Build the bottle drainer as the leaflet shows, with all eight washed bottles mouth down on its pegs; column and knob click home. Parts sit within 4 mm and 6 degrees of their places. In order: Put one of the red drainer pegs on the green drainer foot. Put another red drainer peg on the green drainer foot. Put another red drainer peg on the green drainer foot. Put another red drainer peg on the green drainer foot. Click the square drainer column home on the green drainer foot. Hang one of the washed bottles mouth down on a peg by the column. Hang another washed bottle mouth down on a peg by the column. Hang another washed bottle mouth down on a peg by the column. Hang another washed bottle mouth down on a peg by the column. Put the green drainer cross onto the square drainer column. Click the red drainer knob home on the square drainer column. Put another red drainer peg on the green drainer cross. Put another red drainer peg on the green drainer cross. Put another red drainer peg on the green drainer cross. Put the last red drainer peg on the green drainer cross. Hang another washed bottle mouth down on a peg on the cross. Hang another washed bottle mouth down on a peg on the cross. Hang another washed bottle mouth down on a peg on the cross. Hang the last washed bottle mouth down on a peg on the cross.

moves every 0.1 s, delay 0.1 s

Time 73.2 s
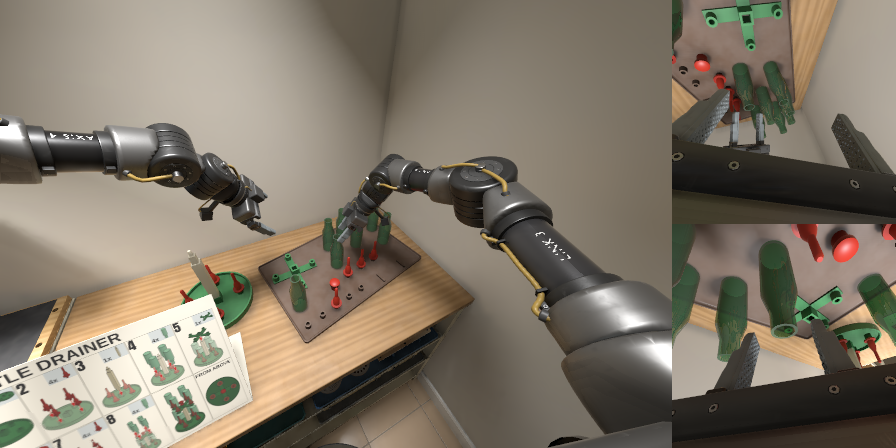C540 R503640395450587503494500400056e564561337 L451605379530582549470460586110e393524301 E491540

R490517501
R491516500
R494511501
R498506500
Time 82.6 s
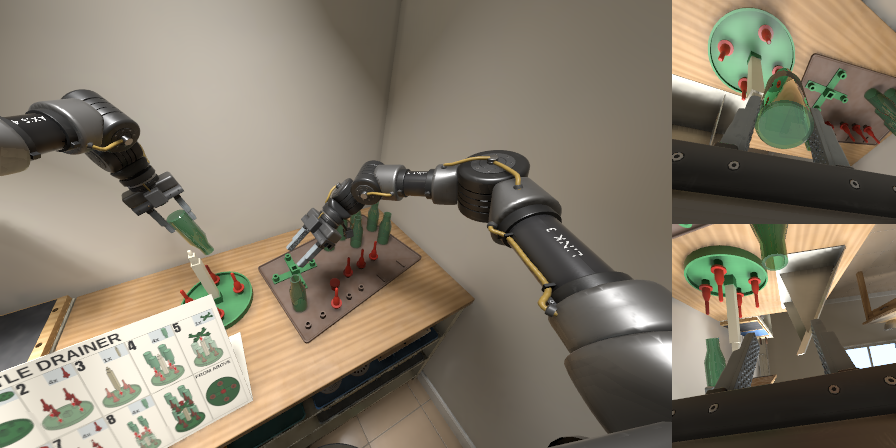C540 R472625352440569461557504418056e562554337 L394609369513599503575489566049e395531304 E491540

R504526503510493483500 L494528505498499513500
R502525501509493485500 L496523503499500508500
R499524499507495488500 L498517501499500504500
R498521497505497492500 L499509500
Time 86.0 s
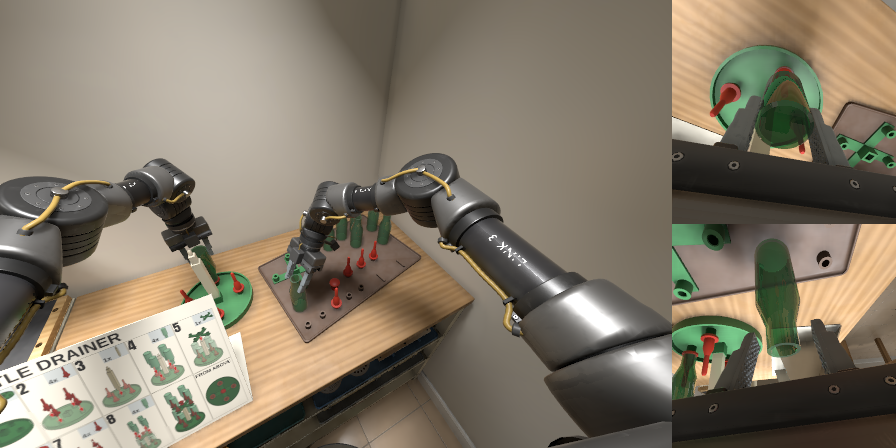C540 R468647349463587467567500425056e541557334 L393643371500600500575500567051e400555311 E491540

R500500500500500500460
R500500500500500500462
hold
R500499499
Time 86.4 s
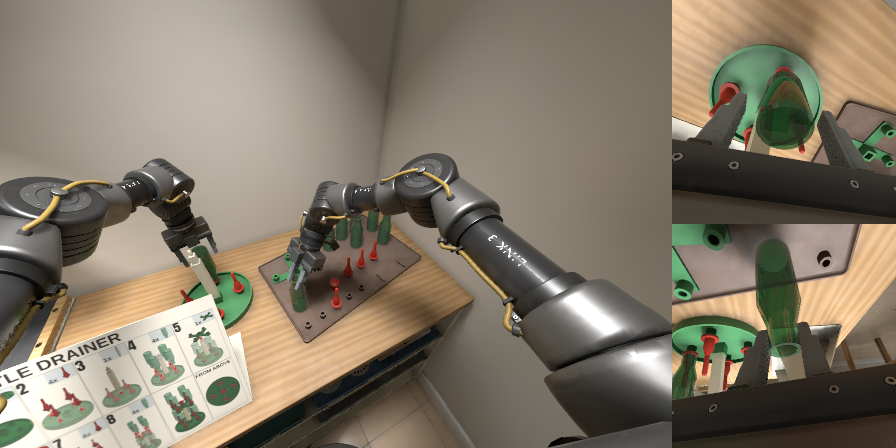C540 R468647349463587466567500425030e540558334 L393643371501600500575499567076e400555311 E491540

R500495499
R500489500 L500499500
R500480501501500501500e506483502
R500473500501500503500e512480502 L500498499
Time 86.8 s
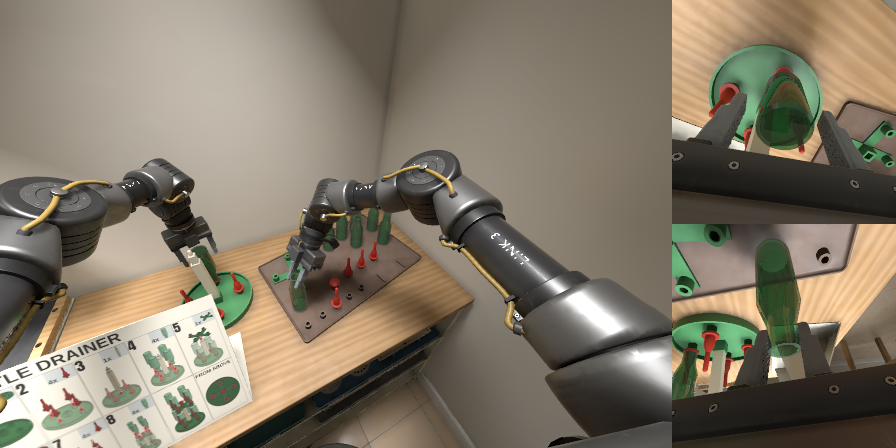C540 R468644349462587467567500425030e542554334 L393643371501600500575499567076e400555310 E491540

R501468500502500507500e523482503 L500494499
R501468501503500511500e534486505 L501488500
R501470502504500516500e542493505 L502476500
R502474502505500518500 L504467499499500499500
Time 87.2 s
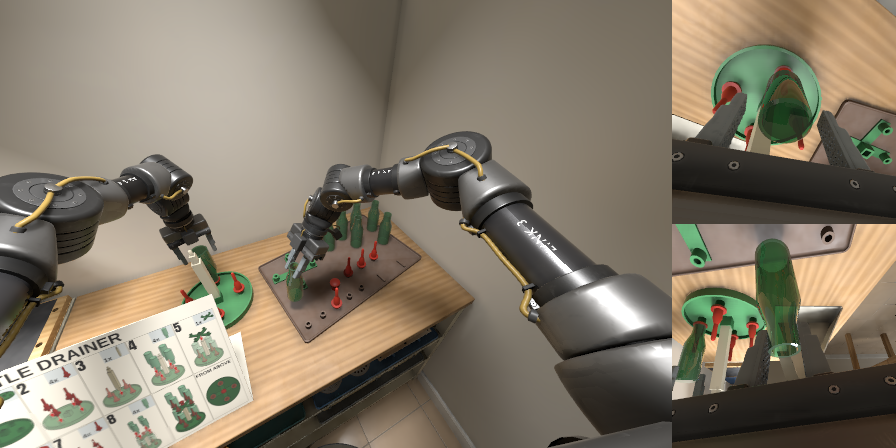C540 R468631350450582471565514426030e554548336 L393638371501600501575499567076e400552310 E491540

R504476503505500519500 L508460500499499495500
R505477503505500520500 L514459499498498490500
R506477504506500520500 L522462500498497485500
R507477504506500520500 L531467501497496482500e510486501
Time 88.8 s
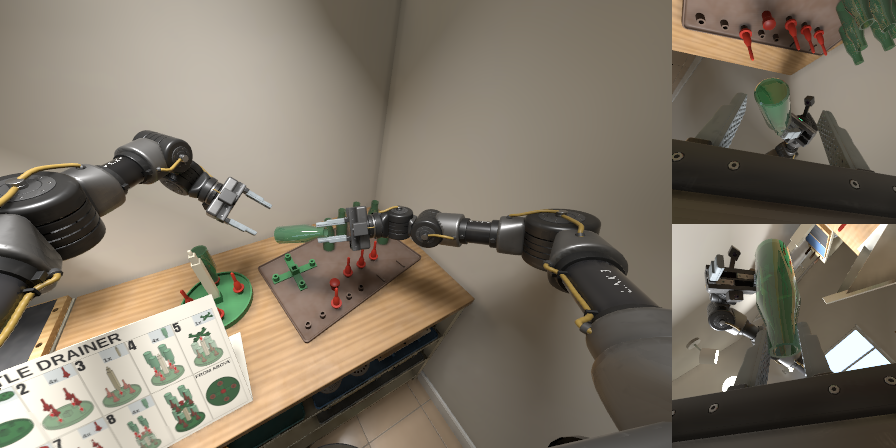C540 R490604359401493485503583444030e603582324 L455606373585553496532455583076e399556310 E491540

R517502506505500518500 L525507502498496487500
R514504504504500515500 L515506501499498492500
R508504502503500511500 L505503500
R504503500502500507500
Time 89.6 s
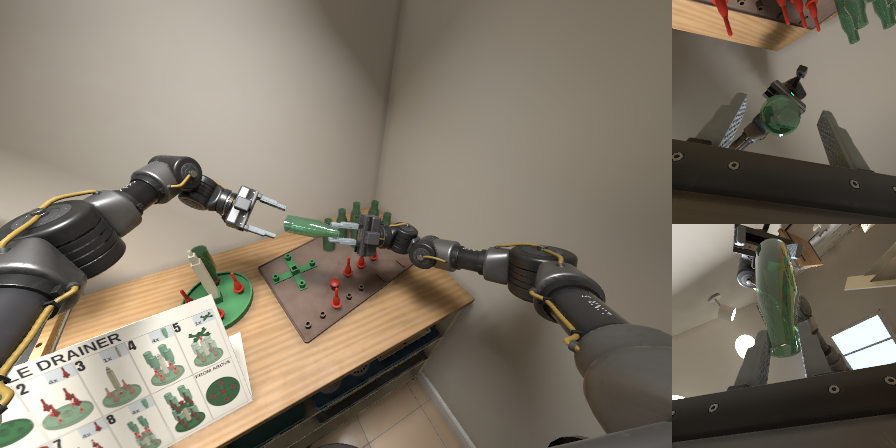C540 R495606361405474484486585449030e601596320 L460608374590544498526453585076e399564310 E491540

hold
hold
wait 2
L501499499
R499499499
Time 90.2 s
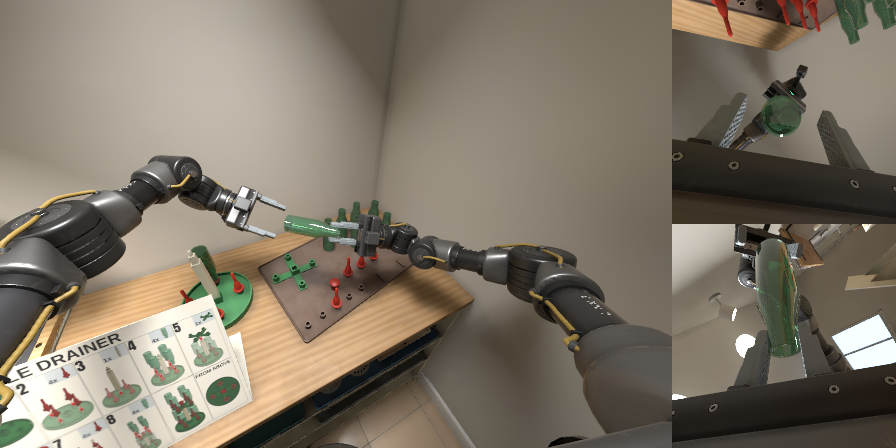C540 R495606361405474484485585449030e601597320 L460608374590545498526453585076e399564310 E491540

L501500499
hold
hold
hold
L503499499
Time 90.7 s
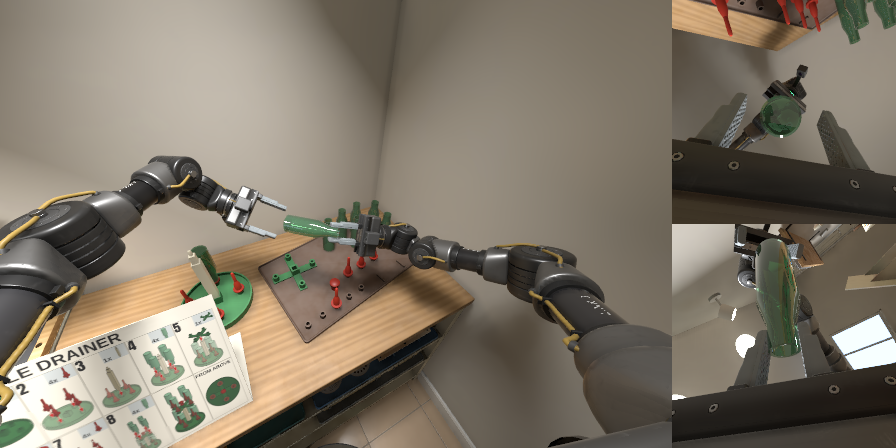C540 R495605361405474484486585449030e601597320 L461608374590544498526453585076e399565310 E491540

L507500498
L513500496500499499500
L519500494
L521500493
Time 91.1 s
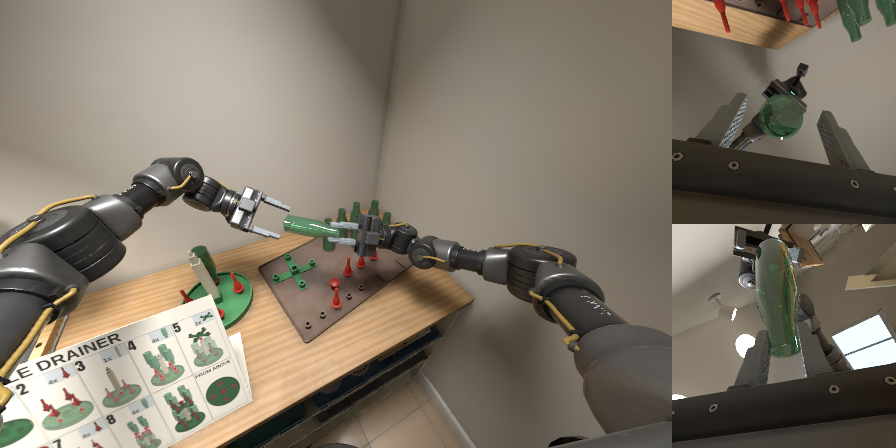C540 R495605361405474484486585449030e601597320 L466608372590544498524453585076e397568309 E491540

L521500494
L516499496
L511500497
hold
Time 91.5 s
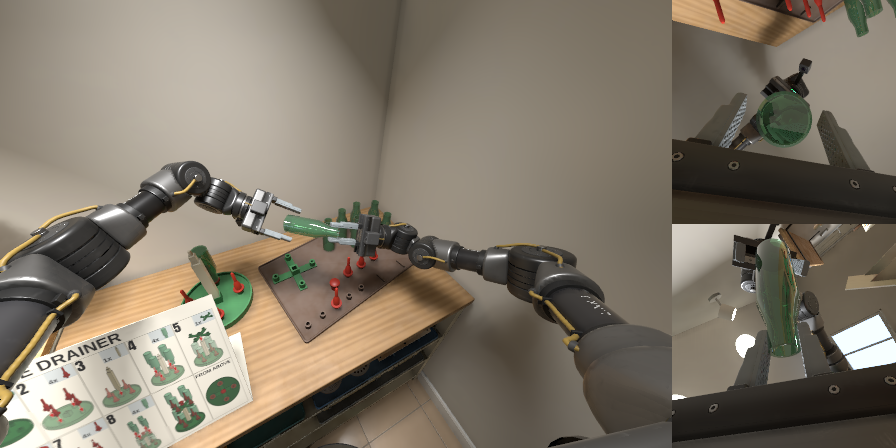C540 R495605361405474484485585449030e601597320 L472608371590544498524453585076e397572309 E491540

hold
hold
L500500499500500500460
L500500499500500500460
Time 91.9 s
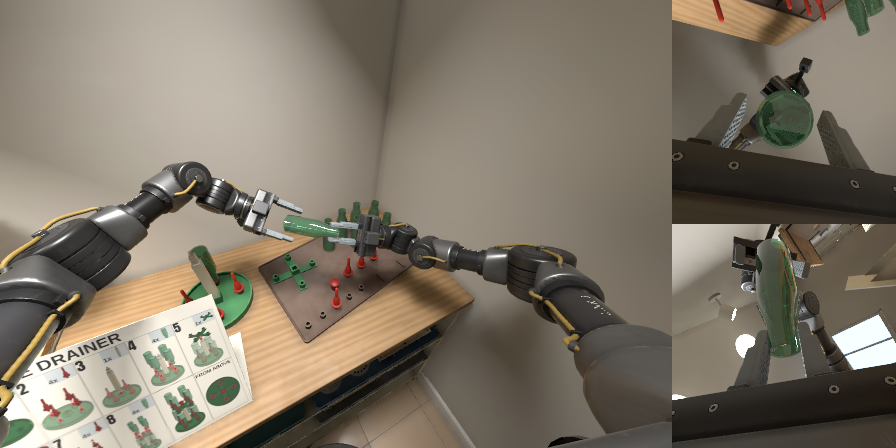C540 R495605361405474484486585449030e601597320 L473608370590544498524453585076e397572308 E491540

L500499499500500500460
L500499500500500500460
L500500500500500500460
L500500500500500500490
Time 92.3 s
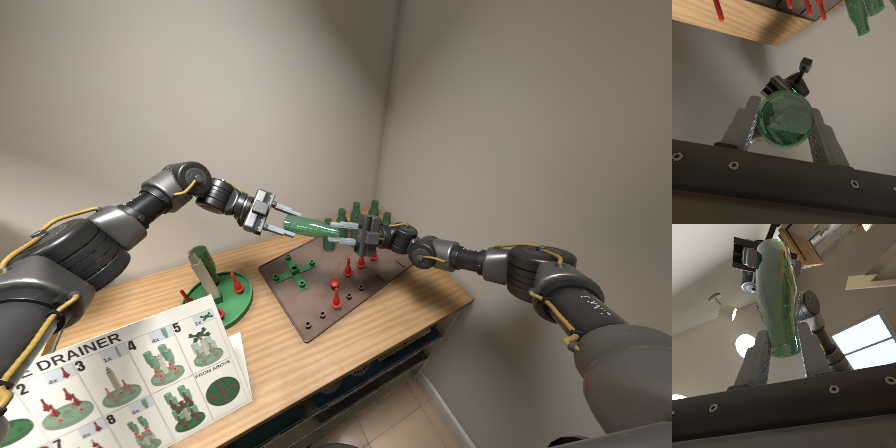C540 R495605361405474484485585449030e601597320 L473608370590544498524453585049e397572309 E491540

R500499499501500500527 L500500499500500500490
L500500499500500500490
hold
hold
hold
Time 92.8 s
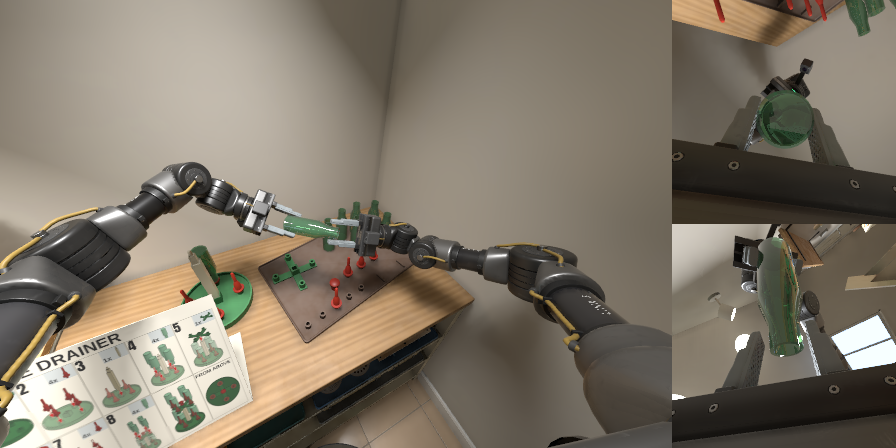C540 R495605361405474483486585450057e601596320 L473609370590544498525453585049e397572308 E491540

hold
R500500500
hold
L500499500
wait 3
R504500498 L496499500
R510500497 L492498501500500501500
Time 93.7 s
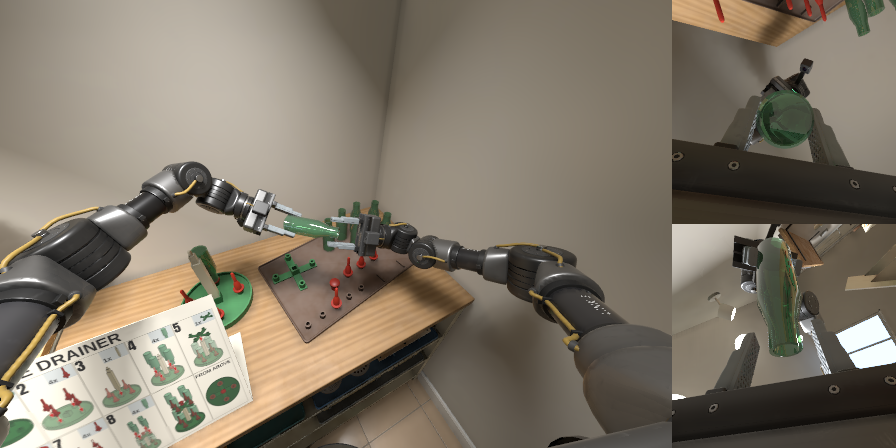C540 R495605361405474483485585450057e601596320 L473609370590544498525453585049e397572308 E491540

R517499496500501499500e514492497 L486496502502500504500
R521498497502501497500e518486497 L483494502503500508500
R520497500504502493500 L479493500504500512500
R517496505506502490500 L478492498505500516500
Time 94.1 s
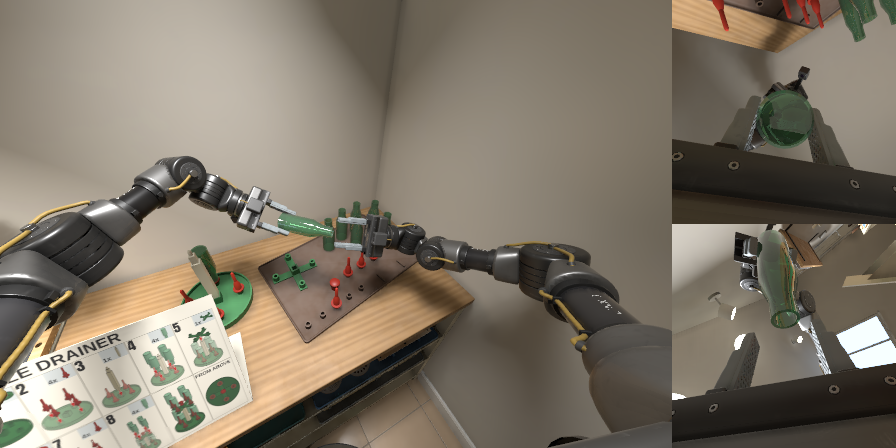C540 R502605360404477484487586451057e608591319 L467607371586551500528453584049e395566308 E491540

R511496512508503487500 L477494496506501518500
R505498517509504484500 L476495496506501519500e490472496
R502500520509504483500 L476497496506501519500e490471495
R503501521510504483500 L475497496507501519500e490470493
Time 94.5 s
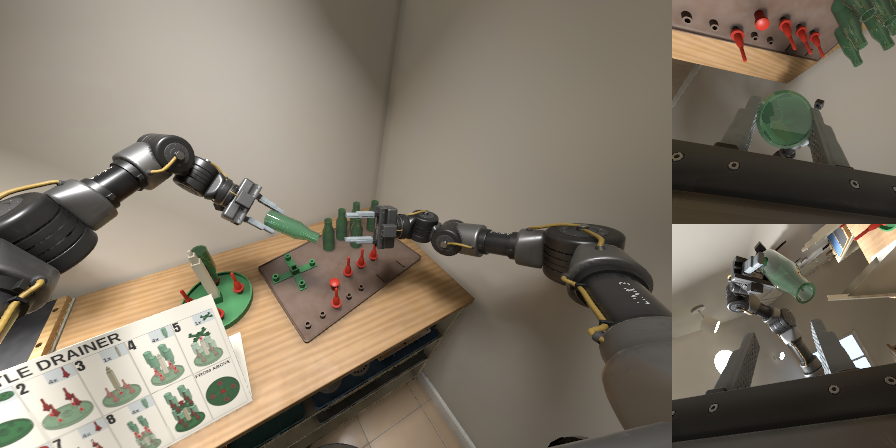C540 R506604366401501488505593463057e612576321 L456605370568574505543455579049e391555306 E491540

R504503521510505483500 L475499495506501519500e491471493
R504504521510505483500 L474500495506501519500
R504505522510504482500 L474500496506501519500
R504506522510504482500 L474501496506501519500e497477494
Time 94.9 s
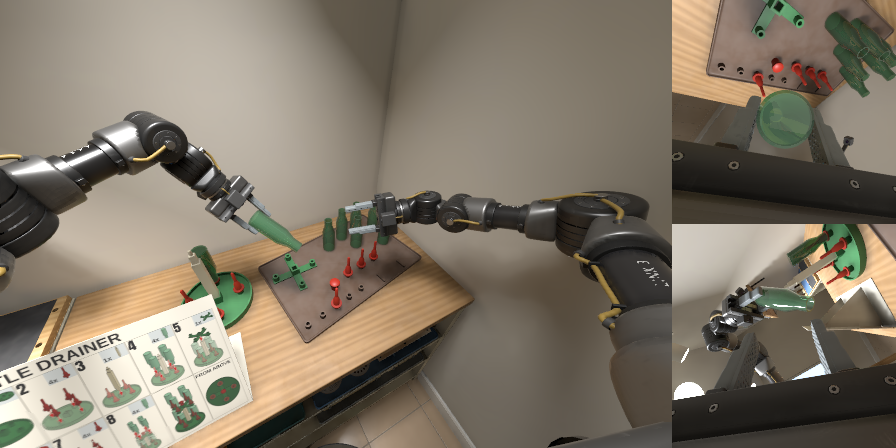C540 R508605374403522495523594474057e610563324 L446605368548587511554461575049e388545304 E491540

R504507522509505483500 L474502496506500519500e498476494
R504508522510505483500 L474502496507500519500e500475494
R505508521510505482500 L474502496507501519500e502477495
R505508521510504483500 L474503496506501519500e503481496
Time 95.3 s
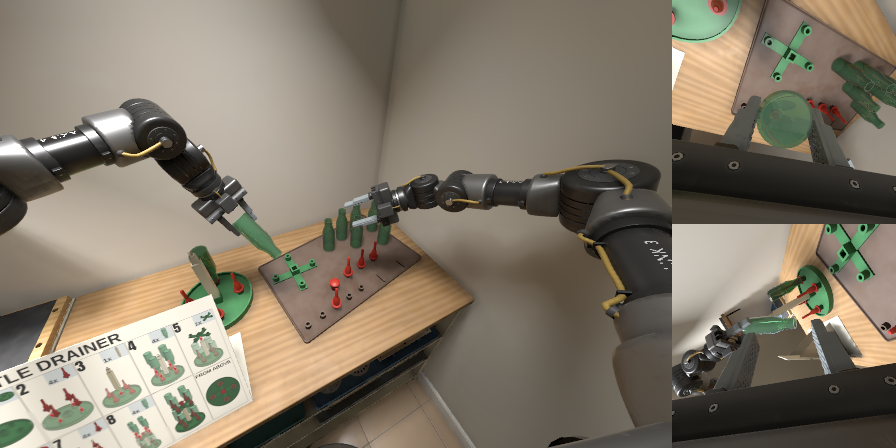C540 R510609384413548508547587486057e605551327 L434606367520596520565472570049e387535301 E491540

R505509522510504483500 L475504496506501519500e506480497
R505511522509505483500 L475506496506501520500e508482498
R506511521510505482500e482485505 L475507497506500520500e509487500
R506511520510505482500e483491505 L476508497506500519500
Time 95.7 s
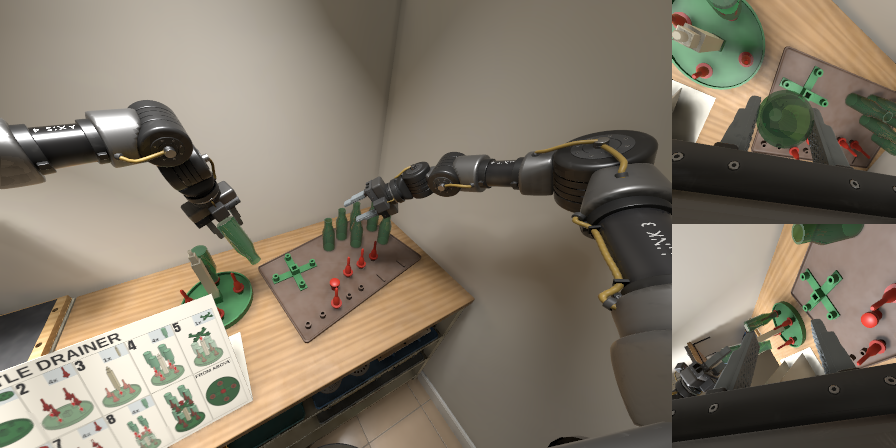C540 R512612392425563519563577492057e597543329 L425608365496596528571483568049e390528301 E491540

R506511519510505483500e482494506 L480511497506501518500
R506512520510505483500e479493506 L482515497506501517500
R506514519510504483500e479497506 L487517498504500514500
R506515518510504483500e477498506 L491518499503500510500
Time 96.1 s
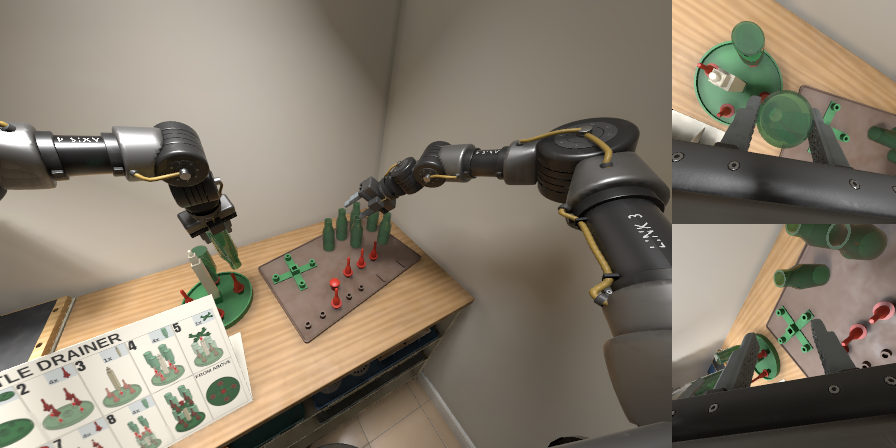C540 R514618401444576533580560498057e589542332 L417614365473589536575496567049e394529303 E491540

R506515517509505483500e475498506 L496514500
R506515516510505483500e475502506 L499511499501500502500
R505515514510505483500e475506506 L500505499
R505516513510505483500e476513506
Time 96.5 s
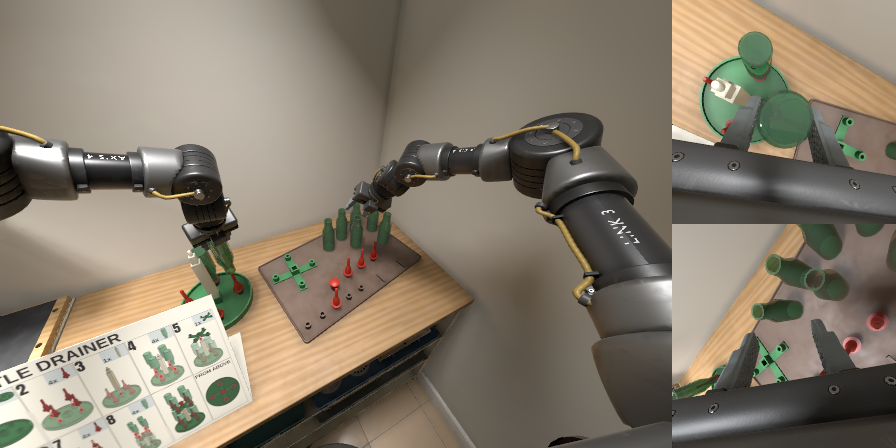C540 R517624408465581547592539500057e579542334 L415619364467587538575499566049e396532305 E491540

R505517512510505483500e474515506
R506519510510504483500
R505519510509504484500
R504519510509504485500
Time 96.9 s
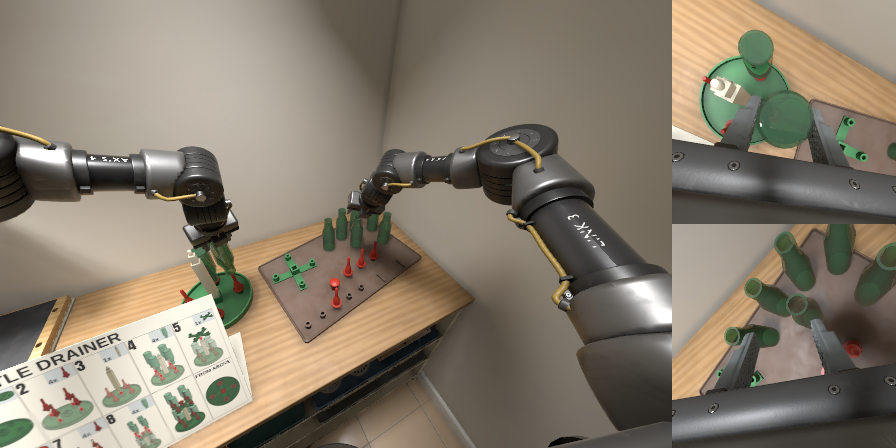C540 R519632413491579561599514497057e568548336 L415619364467587538575499566049e396532305 E491540

R503518510507504488500e475523503
R503516510505503491500
R503514508503502495500
R502509506
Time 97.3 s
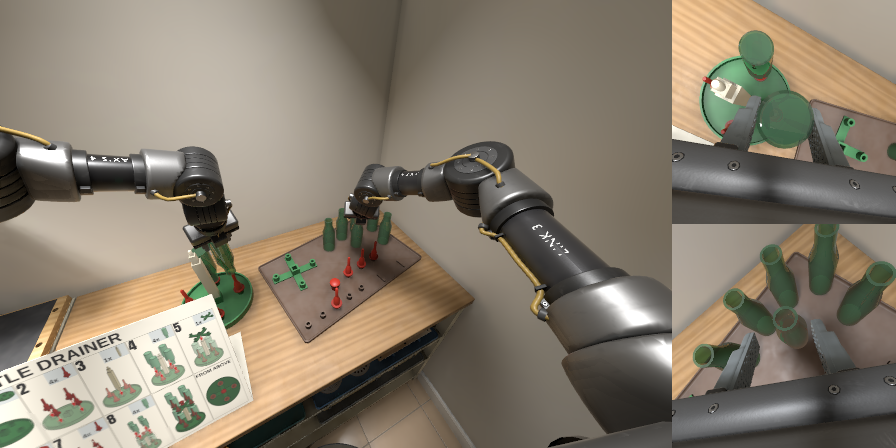C540 R521638417503575566600501494057e560556337 L415620364467587538575499566049e396532305 E491540

R500504503
hold
hold
hold
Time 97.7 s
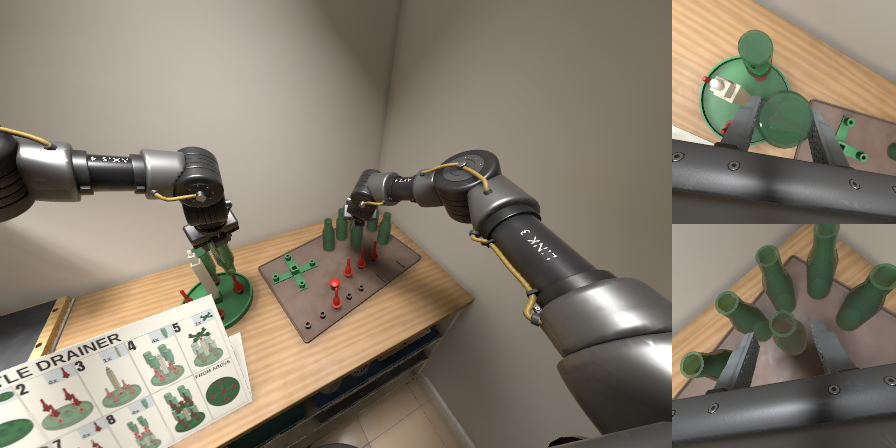C540 R520640418504574567600501494057e559557337 L415620364467587538575499566049e396532305 E491540

hold
hold
R501500500
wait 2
R501500499
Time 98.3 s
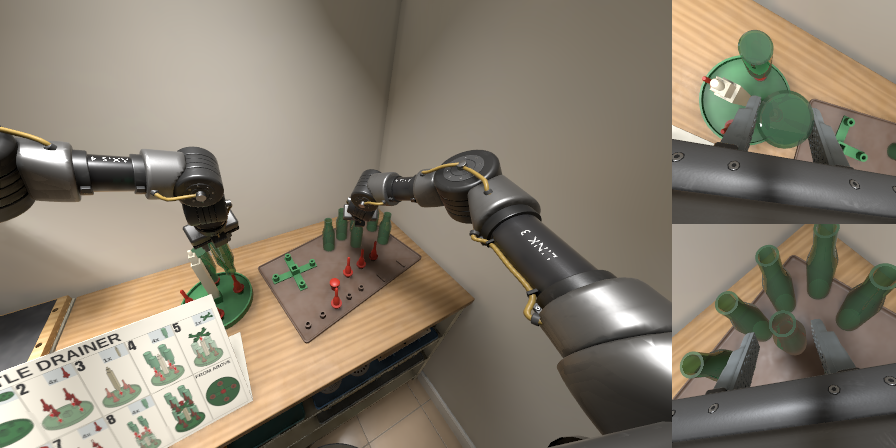C540 R521640418504574567600501494057e559557337 L415620364467587538575499566049e396532305 E491540

hold
hold
R500503503 L500502500
R500506506500500499500 L500505500
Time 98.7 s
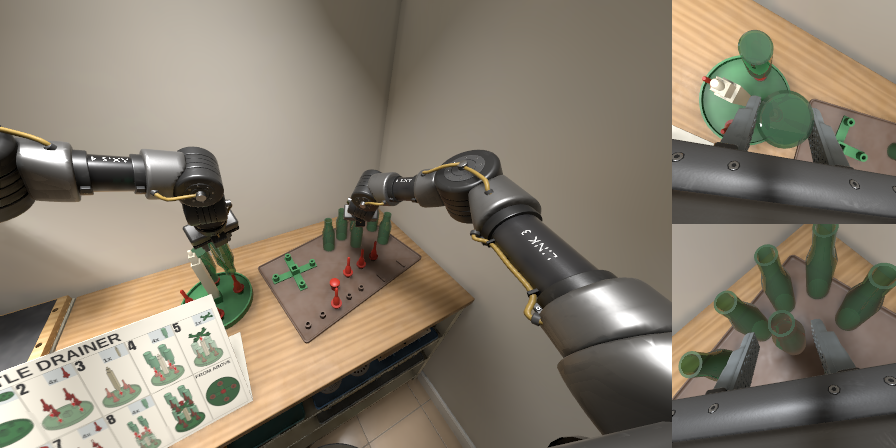C540 R521640419504574567600501494057e559557337 L415620364467587538575499566049e396532305 E491540

R500512510 L500513500499500501500
R500514513e492521499 L500519500
R500514511e492522499 L500524500
R501509508 L500525500
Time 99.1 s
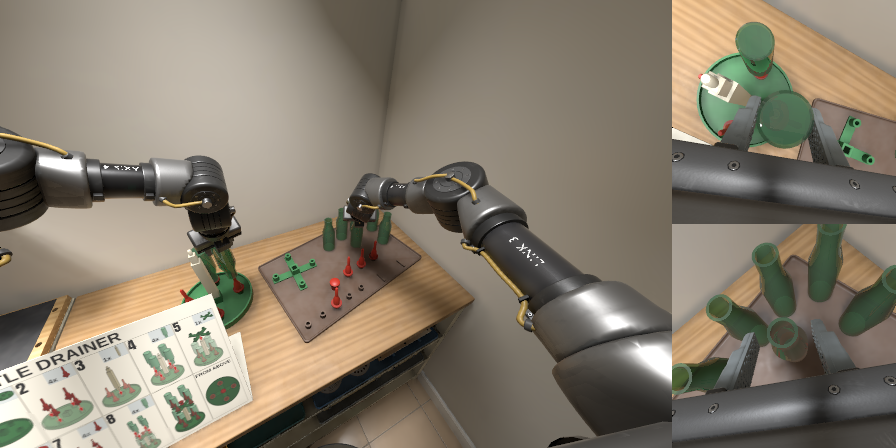C541 R521645423505575567600500493057e555564336 L415626364466587537575501567049e397537307 E491540

R500503504 L501526499
L501525498
L500522499
L500520499
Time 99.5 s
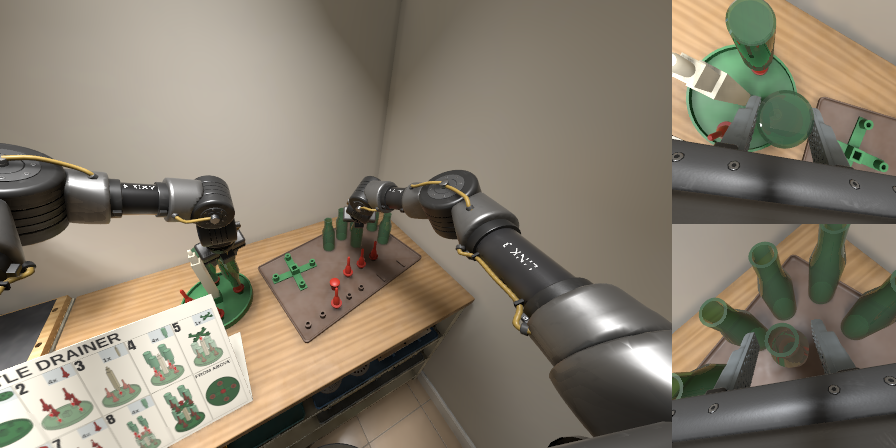C540 R521647424504574567600500494057e554566336 L415637364466587537575501567049e398544309 E491540

L500514500
L500508500
hold
hold
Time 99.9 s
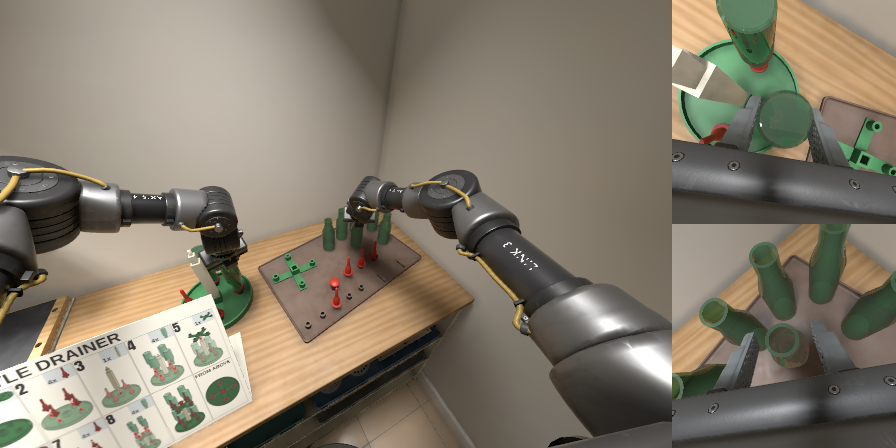C540 R521647424504574567600500494057e554566336 L415641365466587537575501566049e398547309 E491540

L501500499
R500500500500500500460 L500500499500500500527
R500500500500500500460
R500500500500500500460
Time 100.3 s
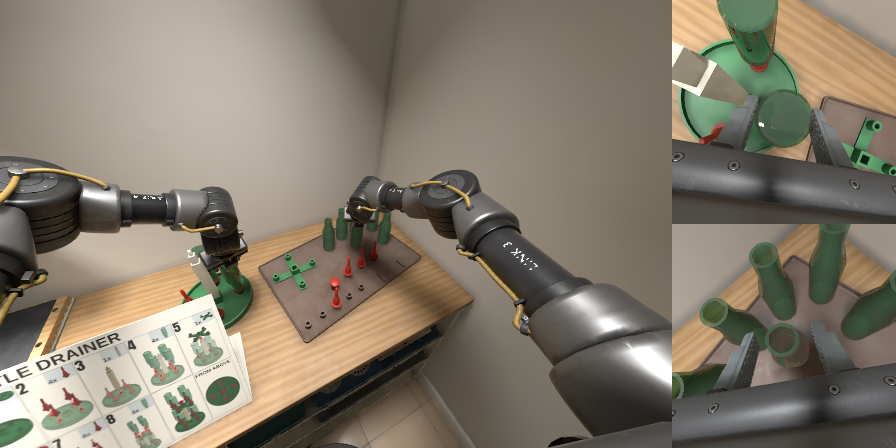C540 R521647424504574567600500494047e554566336 L415641364466586537575500566075e398547309 E491540

R500500500500500500460
R500500500500500500461
hold
R500499500 L501499500
R500495500 L501495500
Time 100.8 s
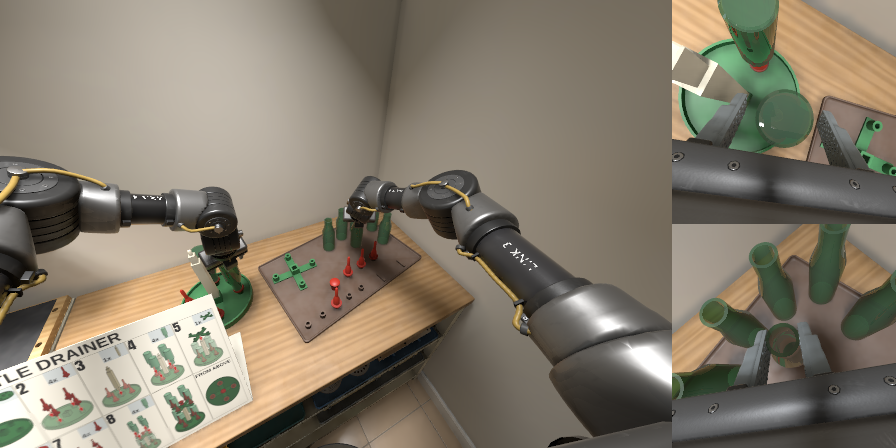C540 R521647424504574567600500494030e554566336 L415641364466586537575500566076e398547309 E491540

R500489499 L501489500
R500479498500500501500 L500480500500500499500
R500472495501500503500 L500472499500500498500e495478494
R500466491502500507500 L502466500500501496500
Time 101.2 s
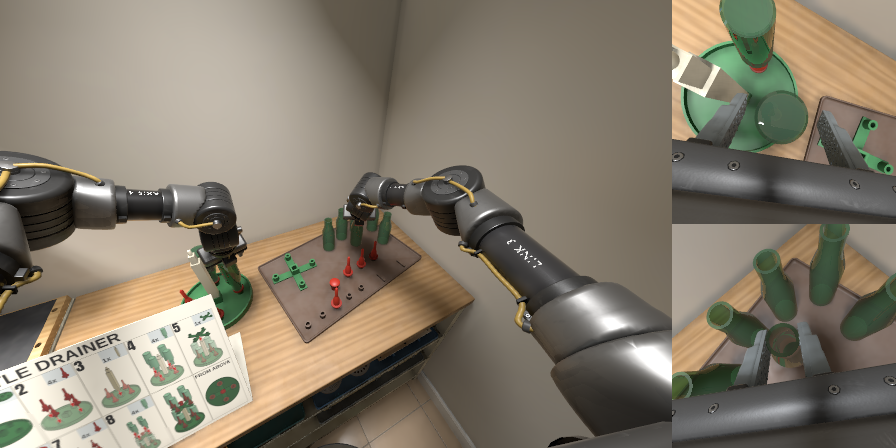C541 R521641424504574567600501494030e557560336 L415636364467587537575500566076e397542307 E491540

R500467486503500511500 L505466500500502492500
R500469481505500515500 L508470501500502488500
R498473477505500518500 L511476502501502484500
R496475474505500520500 L513479503501503481500
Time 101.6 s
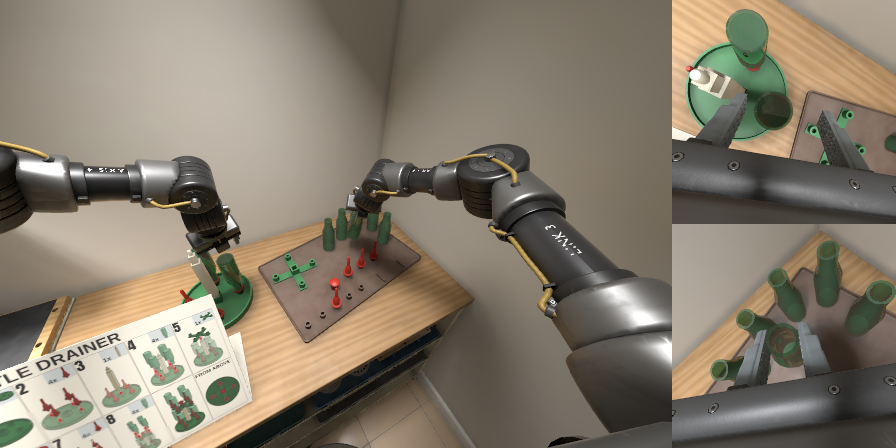C540 R520628418492570571598518494030e576552336 L418623365479590538576490565076e388535302 E491540

R495477473505499520500 L515480503501503480500
R494478472506499519500 L517482504500503480500
R494479471506500520500e540502487 L519483504500503480500
R493481470506500520500 L521484505501503480500
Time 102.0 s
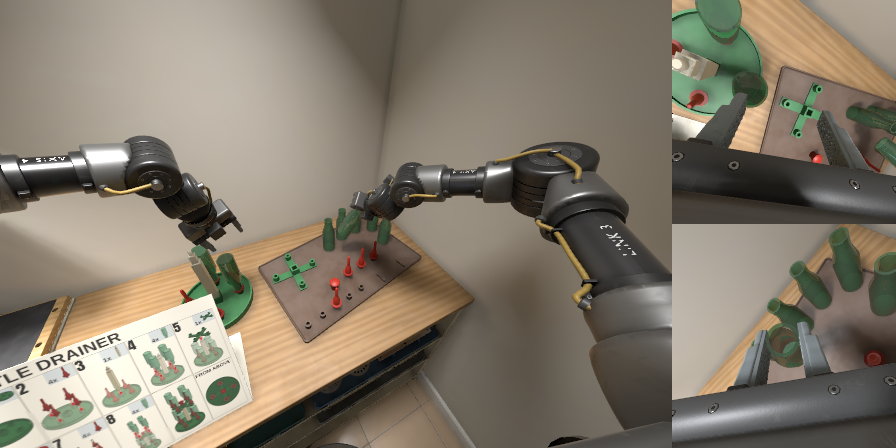C540 R518619406473559576589545497030e594552331 L424615367507592539572468561076e379536296 E491540

R492482470506500520500 L522485505501503481500
R490484469505500520500 L523488506501503480500
R490484468505500520500 L525489506501504480500
R489485468506499520500 L525490506501503480500e491515496
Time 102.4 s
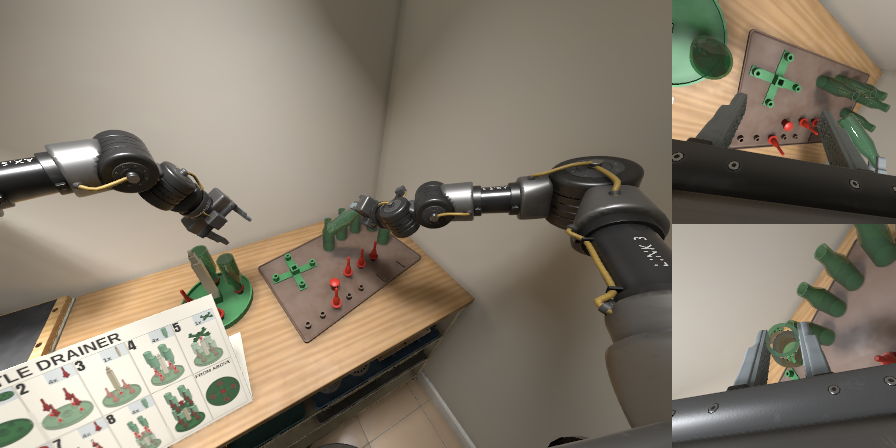C540 R515612394459543580573568501030e606558327 L434609369533586539563449558076e373541293 E491540

R489487468506499519500 L525491506501503480500
R489488468506500519500 L525492506501503480500
R487489468506500520500e501543494 L525494506501503480500
R485491468507500520500e492551495 L525496507501503480500
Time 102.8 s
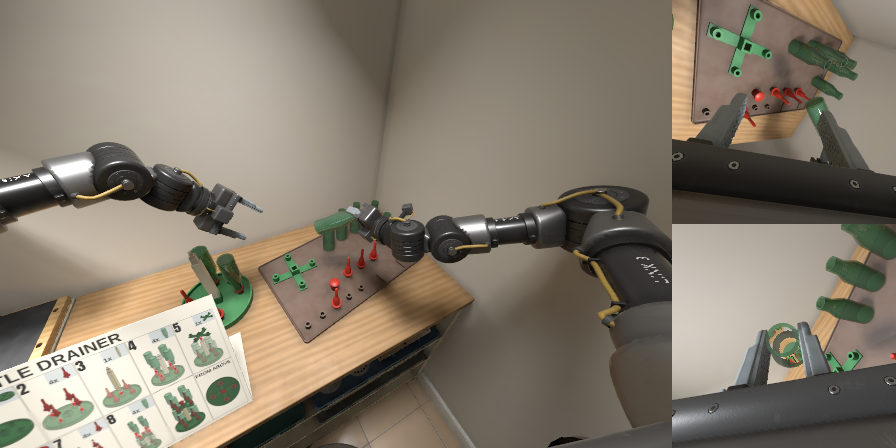C540 R510606380449524583552585507030e610572323 L444606371557572538549432555076e370549292 E491540

R484493469507500520500 L525498506501503480500
R483496472507500520500 L524500506501503480500
R481500476507500520500 L523503505501503480500
R481502482506500518500 L519504504501503482500
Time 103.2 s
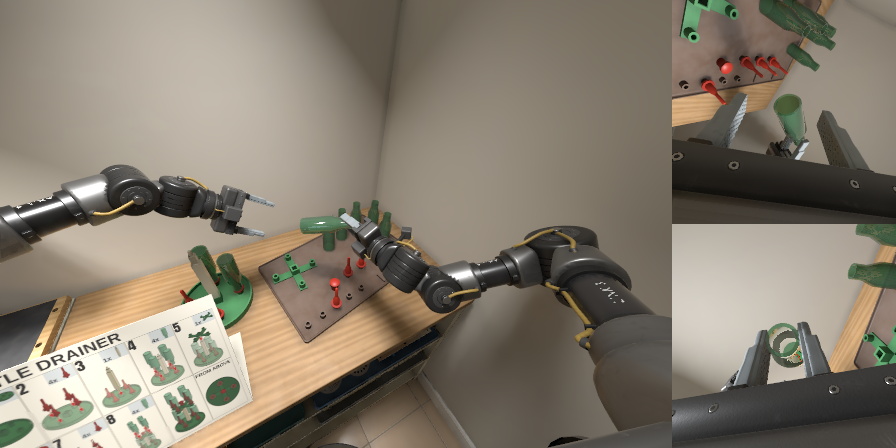C540 R503604367445500584524596515030e602595320 L455606374579551536528420552076e371562293 E491540

R482504489505500516500 L515505503501503485500
R486505496504500511500e481531490 L510504502501502489500
R491504499503500507500e489522491 L506504501500501493500
Re495512494
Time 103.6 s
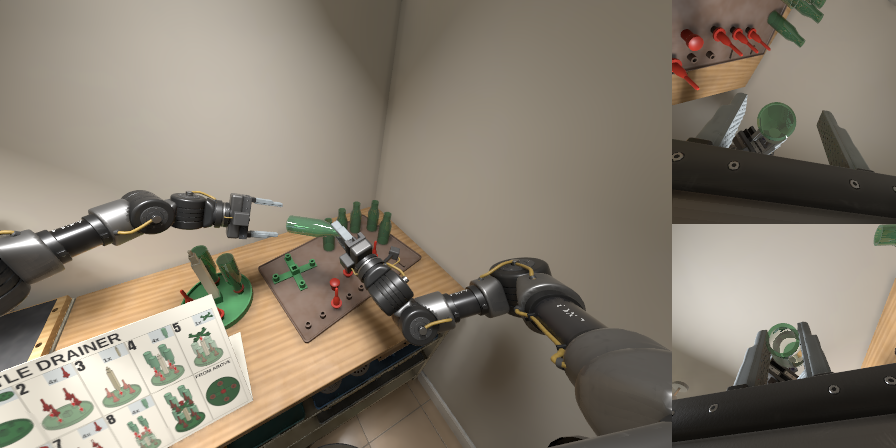C540 R498606365446487583508598520030e595608316 L460607375587537533517416551076e373571293 E491540

R499500499 L502500500500500499500
hold
hold
hold
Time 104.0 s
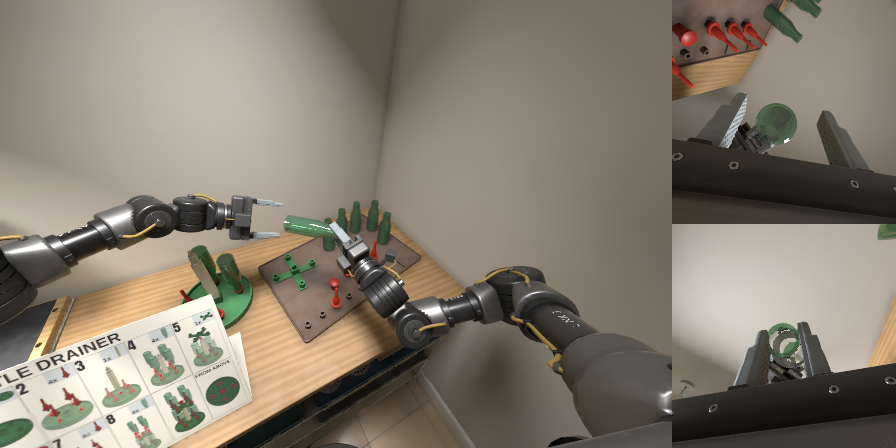C540 R497606365446486583507598521030e594609316 L460607376587536533515415551076e373571293 E491540

R500499500500500501500
L502500499
L505500498
L510500496
L517500494
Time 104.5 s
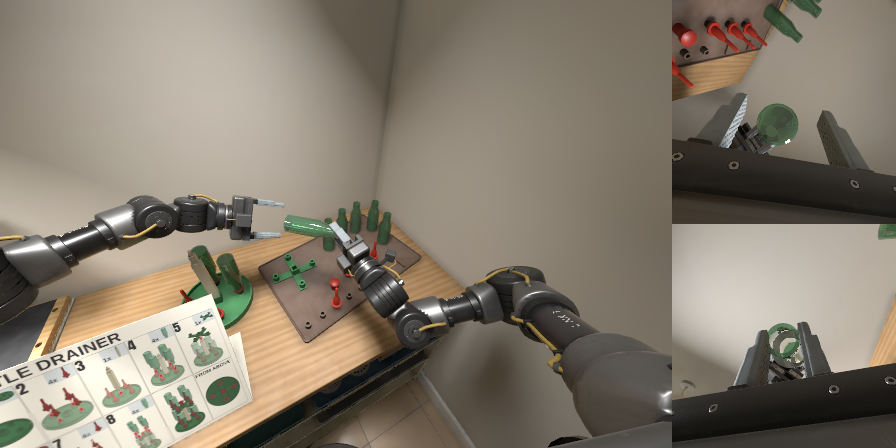C540 R497606365446486583506598521030e594609316 L462608375587536533515415551076e373572294 E491540

L521501493500499499500
L523501492
L519501493
L514500495e504500503
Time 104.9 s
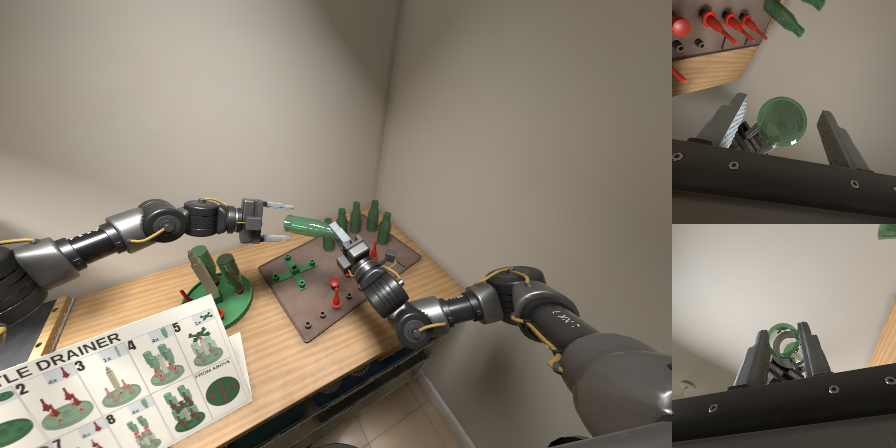C540 R497606365446486583506598521030e594609316 L470608372587535534514415551076e375574295 E491540

L508500497e502497502
hold
hold
hold
